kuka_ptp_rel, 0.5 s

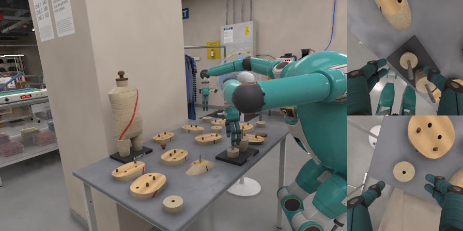R joints 89 97 -78 67 107 -77 -92, 491 -609 830, 0 0 -100, 13 99 0, 85, tips 0 -52 145, 12 51 146, -12 50 146. L joints 105 48 -71 119 -92 89 13, 401 45 829, -1 -2 -100, 18 -98 1, 77, tips 0 48 145, 12 -47 147, -12 -46 147. Torso joints 379. Base. Camera 534 1041 1195, 12 -96 -24, -99 -10 -7

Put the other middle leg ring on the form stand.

R: PTP_REL {A1 -0.11, A2 -0.08, A3 -0.07, A4 -0.01, A5 0.01, A6 0.11, A7 0.02}
L: PTP_REL {A1 -4.70, A2 15.32, A3 1.11, A4 -8.42, A5 1.12, A6 -2.82, A7 -24.30}
L: GRIP(76.9)
SET_torso({t1 0.8})
